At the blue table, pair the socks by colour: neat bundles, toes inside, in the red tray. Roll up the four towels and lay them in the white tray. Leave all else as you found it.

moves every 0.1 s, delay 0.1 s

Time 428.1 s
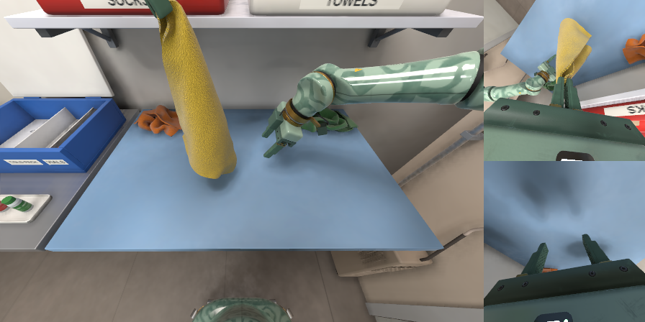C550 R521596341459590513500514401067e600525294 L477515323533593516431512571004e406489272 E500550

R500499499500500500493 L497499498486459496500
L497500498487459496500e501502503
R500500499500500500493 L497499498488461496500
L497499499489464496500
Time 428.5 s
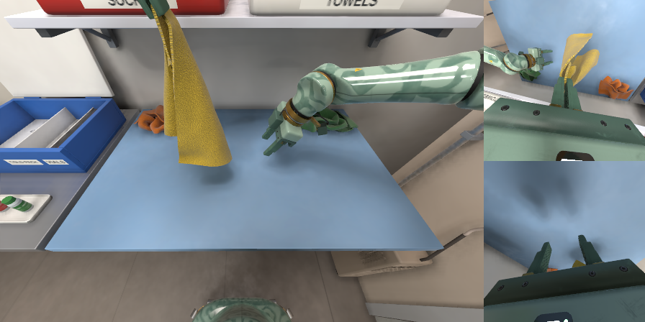C550 R521596341459590513500514401054e600525294 L475515322529594516405526516004e406490273 E500550

R500499500500500500494 L498499499490466497500
R500499499 L498499498492471498500
L498499498494477498500
L499499499496486499500
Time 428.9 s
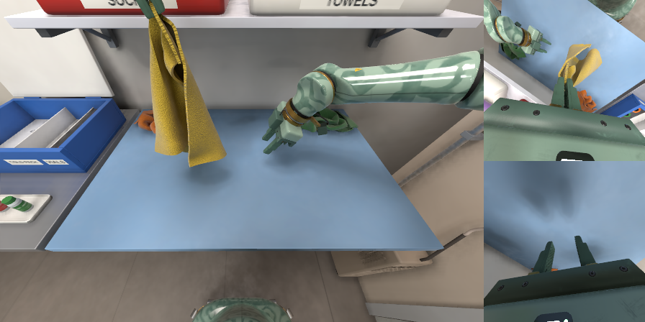C550 R521596341459590513500514401041e600525294 L474515322526595516411530465004e407489272 E500550

hold
L500499499500499500500
hold
hold
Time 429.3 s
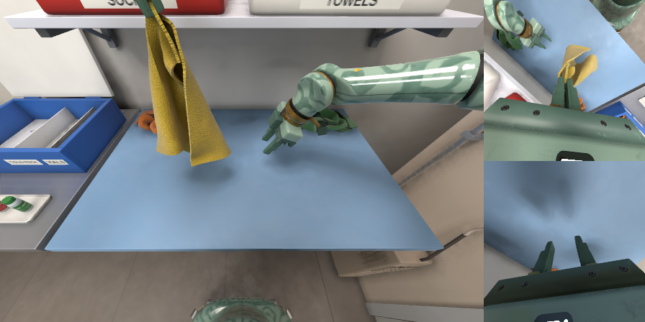C550 R521596341459590513500514401041e600525294 L474515322525596515416529454004e407489272 E500550

hold
R499499499499501501500
R497498497498502503500
R494497494495505505500e502500499
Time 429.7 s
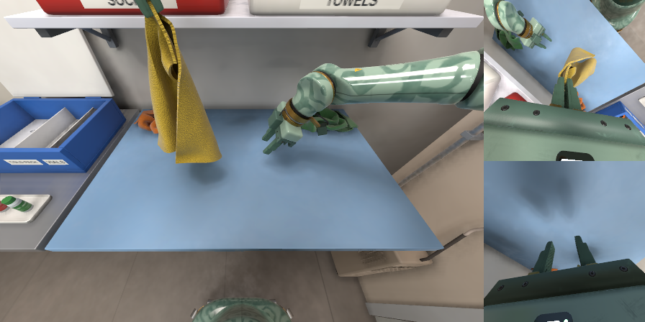C550 R521596341459590512500513401041e600525294 L474515322525596516416529454004e407489272 E500550

R491495491492509508500e502500499
R487493488488512510500e504501498
R485490485485514513500e506506498
R482487483481517516500e508507497
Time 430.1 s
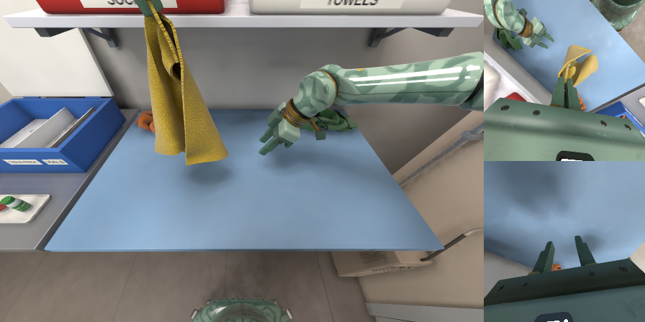C550 R518594337451587508487501401041e601525294 L474514322525596516416529454004e407488272 E500550

R480483483477520518500e508508497
R479479482473523519500e509508496
R479474483469525520500e509509496
R481469486465526521500e512510494
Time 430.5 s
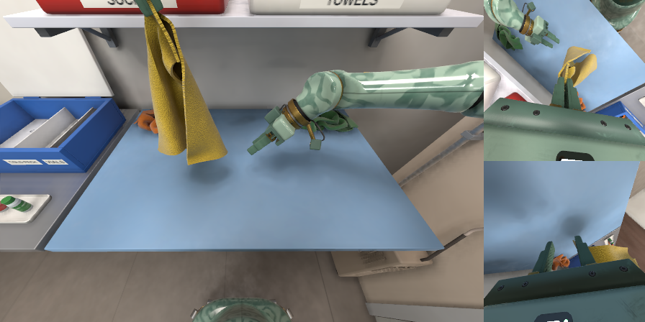C550 R509587330432573499463464414041e605528292 L474515322525596516416529454004e407488272 E500550

R483466489460527522500e512511494
R486462492456527522500e513513493
R489459496452527523500e513512492
R494458501448527523500
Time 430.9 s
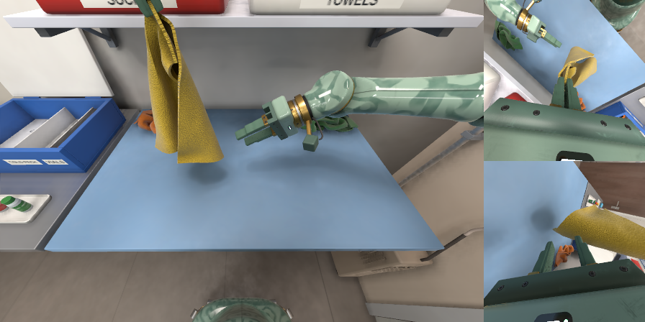C550 R502573326412547495457416467041e609532290 L474515322525596516416529454004e407489272 E500550

R499460506445526523500
R504462510442524523500
R509465514439522524500
R514470516437520525500
